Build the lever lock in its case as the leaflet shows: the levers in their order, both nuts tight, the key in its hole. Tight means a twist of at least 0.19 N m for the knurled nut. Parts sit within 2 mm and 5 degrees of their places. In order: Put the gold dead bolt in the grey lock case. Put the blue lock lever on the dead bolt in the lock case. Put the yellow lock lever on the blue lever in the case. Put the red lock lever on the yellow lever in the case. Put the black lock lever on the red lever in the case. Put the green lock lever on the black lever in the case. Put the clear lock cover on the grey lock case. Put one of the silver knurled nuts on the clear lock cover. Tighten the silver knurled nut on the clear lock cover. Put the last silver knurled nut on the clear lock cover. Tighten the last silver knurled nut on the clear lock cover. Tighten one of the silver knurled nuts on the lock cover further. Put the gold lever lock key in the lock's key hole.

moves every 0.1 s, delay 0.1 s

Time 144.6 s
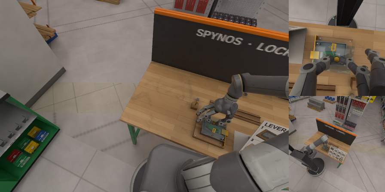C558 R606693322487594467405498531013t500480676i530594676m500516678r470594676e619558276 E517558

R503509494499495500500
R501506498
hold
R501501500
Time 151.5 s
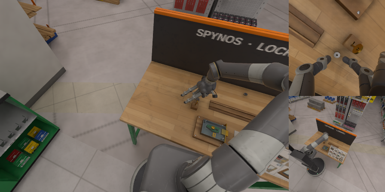C558 R601707379500600500402500479034t500470676i530624657m500528678r470624657e617578303 E517558

hold
R500503499
R500506500
R499510500
R499513500
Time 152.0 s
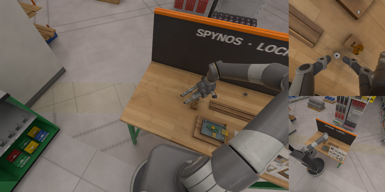C558 R601709379500600500402500479034t500470676i530624657m500528678r470624657e617579304 E517558

R500514500
R500512501
R500508500
R500504500
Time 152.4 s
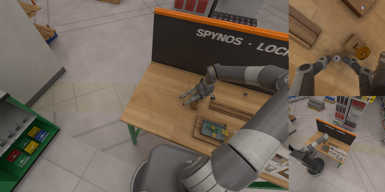C558 R601715379500600500402500479034t500470676i530624657m500528678r470624657e617582305 E517558

hold
hold
hold
Rt500505500m500495500
hold
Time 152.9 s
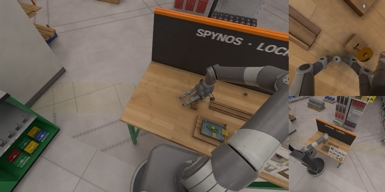C558 R601715379500600500402500479032t500471676i530624657m500527678r470624657e617582305 E517558

Rt500505500m500494500
Rt500505500m500494500
Rt500505500
Rt500502499m500497498r500499501
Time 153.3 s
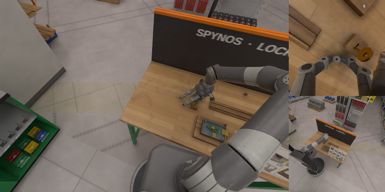C558 R601715379500600500402500479022t500476676i530624657m500521679r470624657e617582305 E517558

R500500500t500503498i500496503m500494497r500493505
R500498500i500493506r500493506
R500491499t500505499i500493506m500493499r500492506
R500483497i500492506m500494499r500493505
